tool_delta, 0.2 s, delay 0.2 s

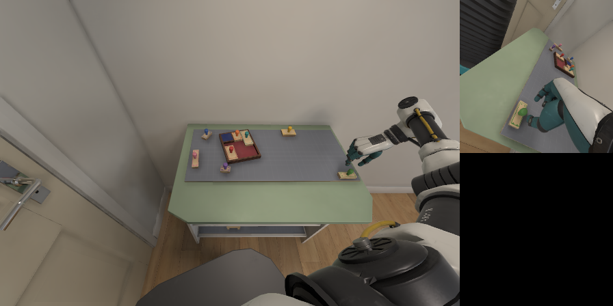R 502 529 411, -1 100 1, -100 -1 0, 21, tips 15 22 125, 15 72 126, 7 44 74, -10 40 66, -21 39 60. Base. Camera 622, 2 76 65, 100 -2 0

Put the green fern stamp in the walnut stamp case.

R504493513500501499499t500499500i500501500m500500500r500500500l500500500 B500500500
